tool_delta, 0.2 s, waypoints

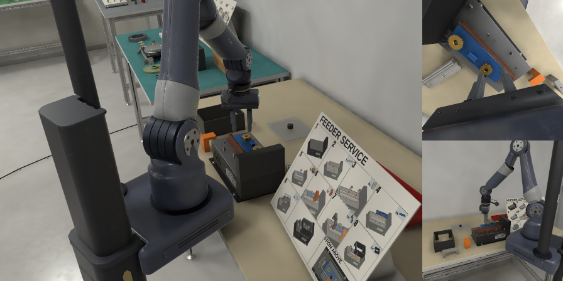R 37 634 1229, 0 100 0, -99 0 16, 36. Base. Camera 1629, -5 48 88, 100 10 0

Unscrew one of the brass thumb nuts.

R509488512500500519500 B500500500
